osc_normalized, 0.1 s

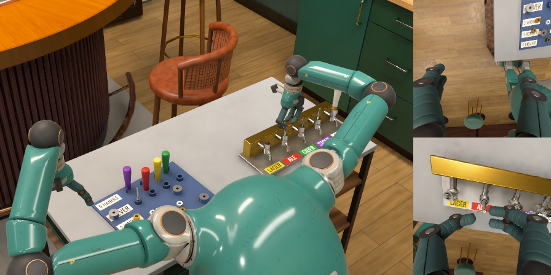R 481 -439 139, -1 1 -100, 36 -93 -1, 20, tips 0 -19 130, 12 18 131, -12 18 131. L 276 421 307, -1 -1 -100, 0 -100 1, 126, tips 0 75 145, 12 -74 147, -12 -74 147. Base. Camera -745 634 1335, 67 -41 -62, -50 -87 4

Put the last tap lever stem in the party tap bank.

[0.002, 0.118, 0.009, 0.001, -0.001, -0.016, 0.67, 0.000, 0.000, 0.000, 0.000, 0.000, 0.000, 0.000, 0.000, 0.000, 0.000, 0.000, 0.000, 0.000, 0.000, 0.000, -1.00, 0.000, 0.000, 0.000, 0.000, 0.000, 0.000, 0.000, 0.000, 0.000, 0.000, 0.000, 0.000]
